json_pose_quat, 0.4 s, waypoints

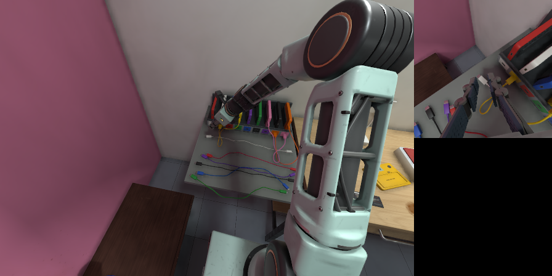R 569 267 121, 29 45 -84, 92 -36 13, 22. Base. Camera -5 154 696, 63 16 -76, 24 -97 0
{"arm": {"position": [0.569, 0.267, 0.121], "rotation": [0.102, -0.781, -0.558, -0.261], "gripper": 0.022}, "base": [0.000, 0.000, 0.000]}

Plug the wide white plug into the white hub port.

{"arm": {"position": [0.588, 0.280, 0.073], "rotation": [0.210, -0.636, -0.713, -0.206]}}
